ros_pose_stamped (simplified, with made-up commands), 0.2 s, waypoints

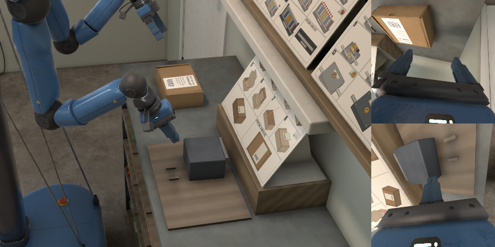R 456 -372 113, 53 -7 -85, -84 11 -53, 0. L 524 199 173, 49 -33 -80, 31 93 -20, 94. Base. Camera 159 -1668 1124, 20 79 -59, 97 -22 3
right_pose: {position: {x: 0.4557, y: -0.3725, z: 0.1126}, orientation: {x: -0.634, y: 0.722, z: -0.207, w: 0.184}}
right_gripper: {position: 0.0001}
left_pose: {position: {x: 0.5240, y: 0.1993, z: 0.1731}, orientation: {x: 0.121, y: 0.942, z: -0.141, w: 0.279}}
left_gripper: {position: 0.0935}
base: {forward: 0.0000, left: 0.0000, turn_left: 0.000}

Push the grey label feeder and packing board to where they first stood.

right_pose: {position: {x: 0.4542, y: -0.3847, z: 0.1563}, orientation: {x: -0.614, y: 0.738, z: -0.214, w: 0.182}}
right_gripper: {position: 0.0364}
left_pose: {position: {x: 0.5245, y: 0.1990, z: 0.1727}, orientation: {x: 0.121, y: 0.942, z: -0.141, w: 0.278}}
base: {forward: -0.0001, left: 0.0000, turn_left: 0.000}
